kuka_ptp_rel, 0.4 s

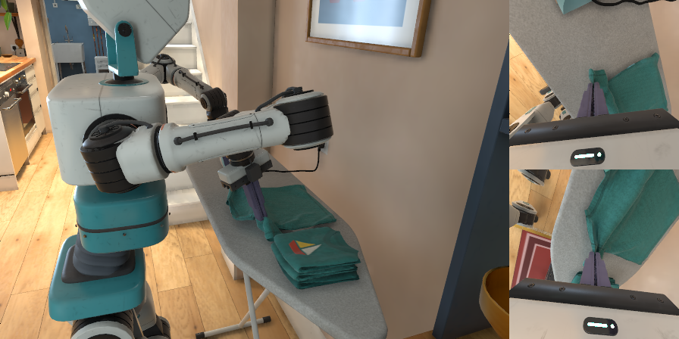R joints 104 19 -106 125 -102 78 -2, 374 -37 952, 31 1 -95, 90 33 29, 2. L joints 111 64 -116 137 78 -75 -34, 375 243 951, 24 0 -97, 93 -29 23, 3. Torso joints 388. Base. Camera 85 -860 1434, 29 88 -38, 95 -30 2

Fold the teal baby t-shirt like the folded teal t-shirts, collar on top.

R: PTP_REL {A1 -0.82, A2 -0.90, A3 -1.95, A4 0.99, A5 -0.07, A6 -1.61, A7 -2.11}
R: GRIP(0.0)
L: PTP_REL {A1 -1.90, A2 0.25, A3 -1.40, A4 1.23, A5 -1.16, A6 0.59, A7 -2.75}
L: GRIP(1.1)
